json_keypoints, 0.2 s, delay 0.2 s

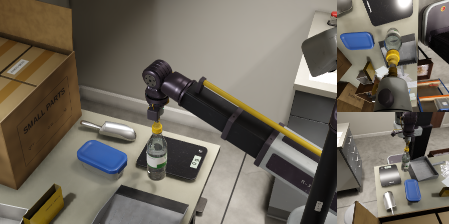R 204 659 272, 0 0 -100, 0 -100 0, 0. Camera -874 255 1306, 72 25 -65, 34 -94 2
{"arm": {"points": [203.4, 659.0, 391.5, 203.8, 668.8, 271.5, 203.8, 648.8, 271.5]}}

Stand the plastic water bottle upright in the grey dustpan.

{"arm": {"points": [107.3, 652.3, 389.3, 107.3, 662.3, 269.3, 107.3, 642.3, 269.3]}}
